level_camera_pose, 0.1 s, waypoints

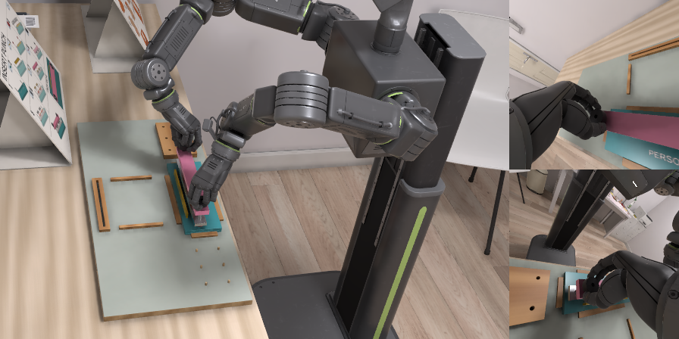R -21 1107 1456, -1 100 0, 94 1 -34, 21, tips 11 22 104, 20 55 105, 5 55 105, -8 34 53, -18 33 48. L 31 1106 1255, 0 100 0, 55 0 83, 21, tips 12 -21 104, 20 -54 105, 5 -54 104, -8 -34 54, -17 -33 48. Base. Camera 1208, 8 62 78, 99 -14 0
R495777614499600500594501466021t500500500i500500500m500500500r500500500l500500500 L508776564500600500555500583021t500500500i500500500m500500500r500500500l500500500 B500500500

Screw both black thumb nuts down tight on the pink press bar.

R495777614500600501543501410006t504518495i499492498m500492497r500500497l501500498 L508777564500600500598500520006t502477492i499509497m500506497r500500497l500500497
